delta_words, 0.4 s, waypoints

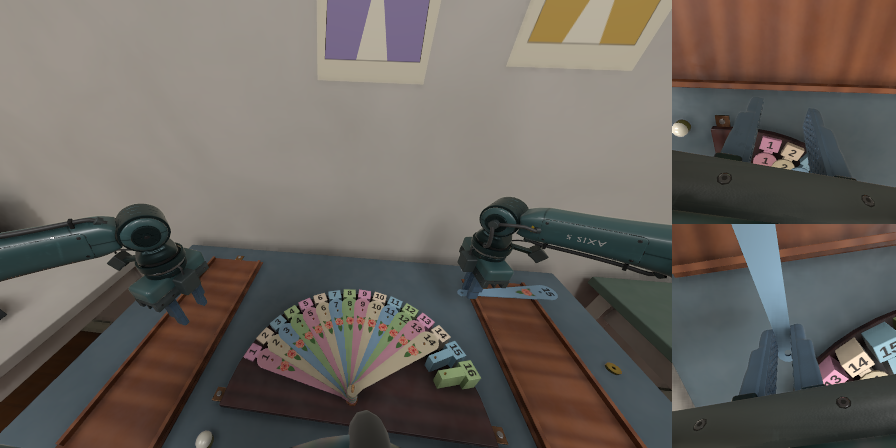R 319 428 355, 4 100 1, -2 2 -100, 14. L -302 410 289, 0 100 0, 31 0 95, 38. Base. Camera 535, 0 56 83, 100 0 0

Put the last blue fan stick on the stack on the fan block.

R left 136 up 1 near 88 tipaway 1 ccw 10 tipright 4 close 14 L right 0
